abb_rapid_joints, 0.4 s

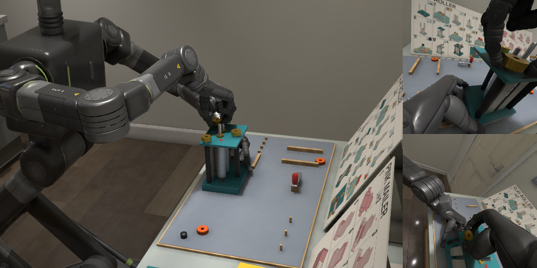R joints 98 23 -88 107 71 -64 42, 455 49 169, 0 -1 -100, 68 73 -1, 23, tips 14 28 124, 24 66 125, 6 65 125, -9 40 59, -22 41 53. L joints 35 43 -50 110 43 -37 72, 487 56 28, 2 -77 -64, -100 -2 -1, 67, tips 16 8 124, 16 -104 124, 6 -45 63, -10 -43 56, -22 -42 51. Torso joints 252. Base. Camera 895 -1254 821, -31 84 -45, 94 32 -6
T_ROB_R: MoveAbsJ [98.3,23.3,-88.0,106.7,70.8,-63.6,41.5], vmax, fine, tool0;
T_ROB_R: g_MoveTo 22.5;
T_ROB_R: Set_thumb [13.7,27.9,123.6];
T_ROB_R: Set_index [23.8,66.1,125.0];
T_ROB_R: Set_middle [6.2,64.8,124.6];
T_ROB_R: Set_ring [-9.4,39.8,58.6];
T_ROB_R: Set_little [-21.7,40.6,53.2];
T_ROB_L: MoveAbsJ [35.3,42.7,-50.0,110.0,42.6,-36.8,72.1], vmax, fine, tool0;
T_ROB_L: g_MoveTo 67.5;
T_ROB_L: Set_thumb [15.7,7.9,124.0];
T_ROB_L: Set_index [15.9,-103.9,124.3];
T_ROB_L: Set_middle [6.2,-45.2,62.9];
T_ROB_L: Set_ring [-10.1,-43.1,55.8];
T_ROB_L: Set_little [-21.8,-41.6,51.0];
Set_torso [251.8];
Set_base [0.0,0.0,0.0];

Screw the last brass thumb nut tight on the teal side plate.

T_ROB_R: MoveAbsJ [91.6,21.5,-79.5,90.0,102.6,-65.3,-25.5], vmax, fine, tool0;
T_ROB_R: g_MoveTo 23.2;
T_ROB_R: Set_thumb [15.0,28.6,124.6];
T_ROB_R: Set_index [23.9,64.3,126.0];
T_ROB_R: Set_middle [6.3,64.0,125.6];
T_ROB_R: Set_ring [-10.4,39.7,66.5];
T_ROB_R: Set_little [-20.9,39.0,60.0];
T_ROB_L: MoveAbsJ [35.5,42.6,-50.1,109.9,42.9,-37.2,72.2], vmax, fine, tool0;
T_ROB_L: g_MoveTo 52.5;
T_ROB_L: Set_thumb [17.4,-19.0,126.9];
T_ROB_L: Set_index [14.3,-83.1,128.6];
T_ROB_L: Set_middle [6.3,-44.5,62.4];
T_ROB_L: Set_ring [-10.2,-43.4,55.6];
T_ROB_L: Set_little [-21.1,-40.7,51.7];
Set_torso [250.9];
Set_base [0.1,-0.1,0.0];
